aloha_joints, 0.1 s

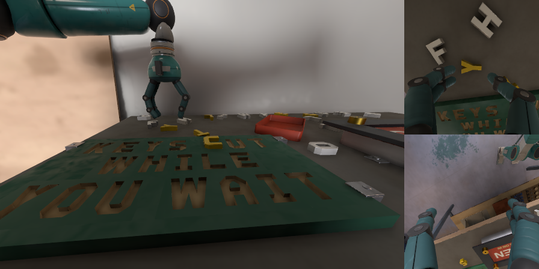R joints 110 137 -78 123 111 -92 -78, 287 -495 155, 0 -1 -100, 0 100 -1, 126, tips 0 -75 146, 12 74 147, -12 74 147. L joints 90 71 -53 100 -91 97 -29, 527 262 56, 0 0 -100, 21 -98 0, 58, tips 0 38 145, 12 -37 147, -12 -37 146. Torso joints 388. Base. Camera 184 31 133, 88 32 -34, 34 -94 0
[1.574, 1.239, -0.918, 1.740, -1.588, 1.697, -0.503, 0.46, 0.000, 0.038, 0.145, 0.012, -0.037, 0.147, -0.012, -0.037, 0.146, 1.916, 2.387, -1.365, 2.145, 1.936, -1.606, -1.360, 1.00, 0.000, -0.075, 0.146, 0.012, 0.074, 0.147, -0.012, 0.074, 0.147, 0.388, 0.000, 0.000, 0.000]

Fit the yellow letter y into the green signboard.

[1.552, 1.240, -0.920, 1.745, -1.606, 1.667, -0.515, 0.46, 0.000, 0.039, 0.145, 0.012, -0.037, 0.146, -0.012, -0.037, 0.146, 1.916, 2.387, -1.365, 2.146, 1.936, -1.606, -1.360, 1.00, 0.000, -0.075, 0.146, 0.012, 0.074, 0.147, -0.012, 0.074, 0.147, 0.388, 0.000, 0.000, 0.000]
